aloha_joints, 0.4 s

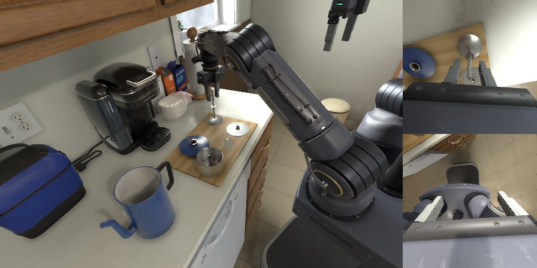R joints -53 -3 -7 94 -14 103 45, 268 -116 345, 0 0 -100, 0 -100 0, 110. L joints -9 51 11 54 -28 83 22, 607 121 137, 0 0 -100, 0 -100 0, 36. Torso joints 547. Base. Camera 2 613 549, 65 -44 -62, -62 -77 -11
[-0.161, 0.884, 0.192, 0.944, -0.490, 1.447, 0.383, 0.33, -0.933, -0.049, -0.126, 1.638, -0.253, 1.803, 0.780, 1.00, 0.547, 0.000, 0.000, 0.000]

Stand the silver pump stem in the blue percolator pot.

[-0.157, 0.885, 0.190, 0.954, -0.490, 1.437, 0.384, 0.00, -0.933, -0.049, -0.126, 1.639, -0.253, 1.803, 0.781, 1.00, 0.547, 0.000, 0.000, 0.000]
